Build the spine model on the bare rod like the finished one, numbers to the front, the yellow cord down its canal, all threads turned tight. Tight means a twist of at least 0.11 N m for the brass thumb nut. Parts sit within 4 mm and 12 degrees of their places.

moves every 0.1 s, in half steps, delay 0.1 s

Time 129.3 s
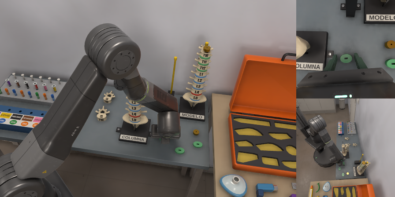C547 R520726408501591542600500496054e478589370

hold
hold
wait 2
R500480500
R497456500
R491428498
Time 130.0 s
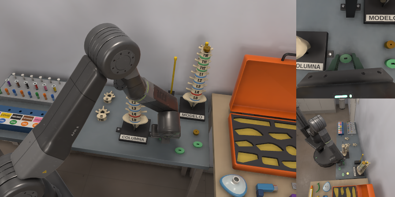C547 R520725408501591542600500496040e477588370

R487408500
R483398499
R480396500
R480396500
R480396500
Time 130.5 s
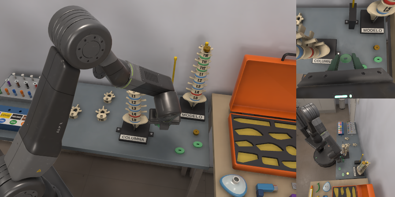C547 R517700407502591542600500496040e461574361

R480396500
R480396500501502498500
R479396501
R479396501500502500500
R479398501500504503500
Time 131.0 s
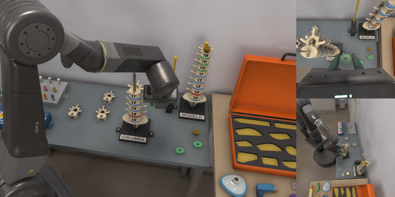C547 R511671408503590543600499495040e442562349

R478398503500504503500
R472398504499506502500
R468402508499508502500
R458414515500506500500
R449432521500506500500
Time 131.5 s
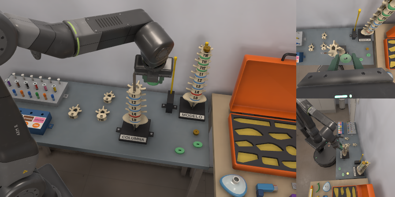C547 R505643409504591542599501490040e427558339

R446454524500506500500
R452472523500504500500
R464486518501502498500
R474494510501502498500
R486498505
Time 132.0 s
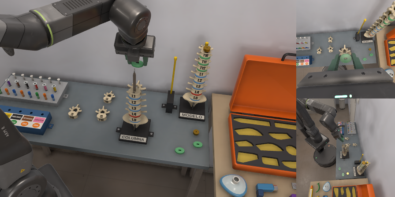C547 R492632414506591541599500485040e418556333

R496500502
hold
hold
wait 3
R501500498
hold
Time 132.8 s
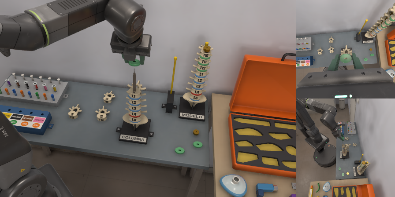C547 R490631415507591542599500485040e417556332

hold
hold
R498512499502500501500
R497522500
R497522500
R498518499
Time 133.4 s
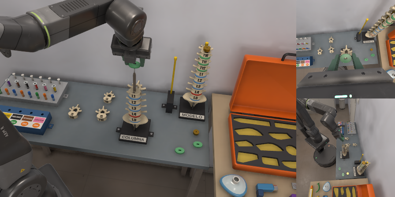C547 R490634415506591542599500485040e418556333

R498518499
R500518500
R500526500502500501500
R500536497504500501500
R501546498512502497500
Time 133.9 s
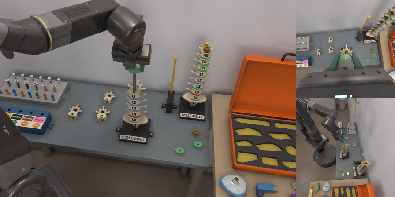C547 R490640415506590542599501485040e419556334

R498556499521502496500
R500562497524500495500
R501562498524500495500
R500552500
R498540499
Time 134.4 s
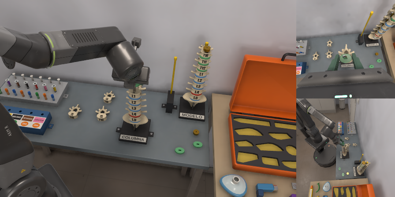C547 R490656415509581558599501484040e422557336

R498526499500498500500
R498514499500498500512
R498506499500500500500
hold
hold
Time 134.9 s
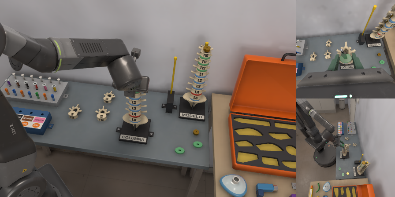C547 R490662415509580559599500485041e424557338

hold
R500498500
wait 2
R498496486
R493492470
R487488452
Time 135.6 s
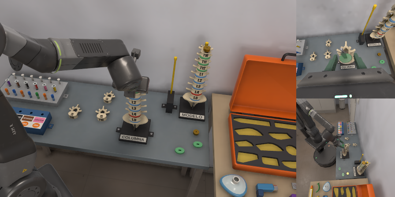C547 R490662414509580559599501484052e424557338

R480492444496500499500
R462520461486502499500
R444554485477502500505
R438572505473500499500
R437576517473500499500
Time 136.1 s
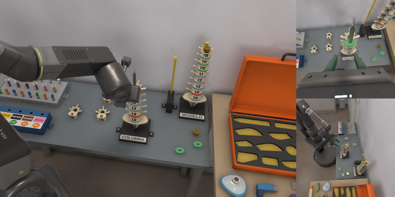C547 R481666404510585551599499484052e418556332

R441576528472498501500
R446576534473496502500
R453576545475494503500
R458574551476492505500
R465574556478492506500
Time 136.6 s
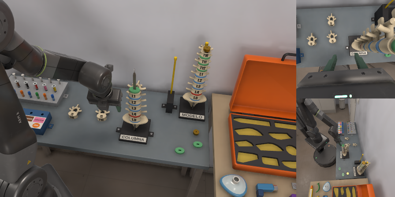C547 R466688412508596527599495488057e424559351

R465572556478492506500
R467568553481494505500
R469562547482496507500
R475552539485496506500
R480542533489496504500
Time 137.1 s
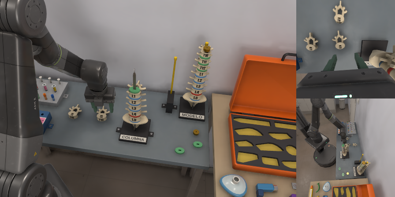C547 R456708427502600507600498495057e427571381

R486530522493498502500
R490518513494500501500
R495508504
hold
hold
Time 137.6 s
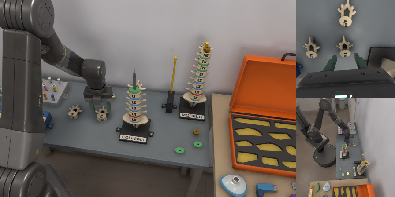C547 R452715433500600499600500496057e427578391

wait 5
R500496497
hold
hold
hold
R500522497
